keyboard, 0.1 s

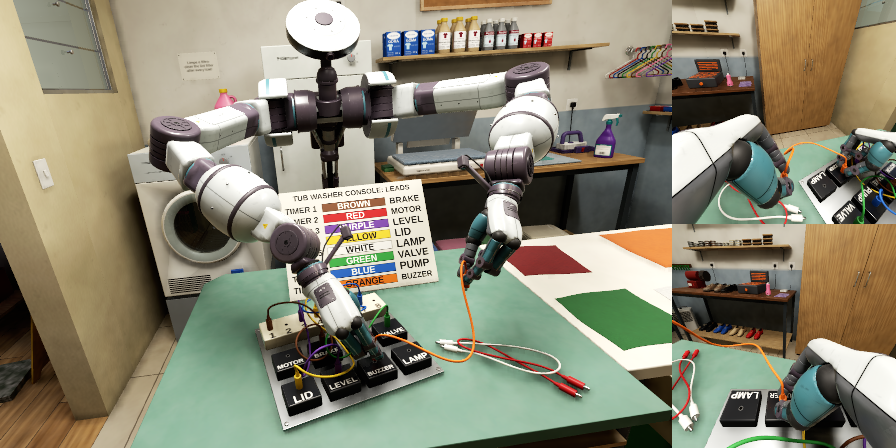R 39 472 570, 49 87 4, 10 -1 -100, 0, tips 21 44 153, 26 70 155, 9 56 79. L 237 359 638, -52 85 -7, -11 2 99, 0, tips 22 -43 152, 24 -70 154, 9 -56 79. Base. Camera 536, -2 35 94, 100 7 0

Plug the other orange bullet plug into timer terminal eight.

-
